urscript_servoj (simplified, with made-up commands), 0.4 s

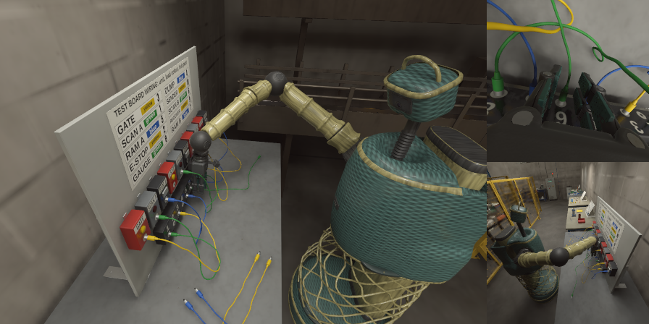R joints 122 26 54 94 -61 -62 55, 801 -50 99, 7 12 -99, 2 99 12, 33. Torso joints 487. Base. Camera 539 746 831, 6 -81 -58, -100 -10 2
servoj([2.1354, 0.4615, 0.9470, 1.6466, -1.0564, -1.0899, 0.9543])
rq_move(179)
set_torso([0.487])
set_base([0.000, 0.000, 0.0000])

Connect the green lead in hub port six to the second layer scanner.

servoj([2.1873, 0.4992, 0.9568, 1.7137, -1.0495, -1.1124, 0.9815])
set_torso([0.485])
set_base([0.000, 0.000, 0.0001])
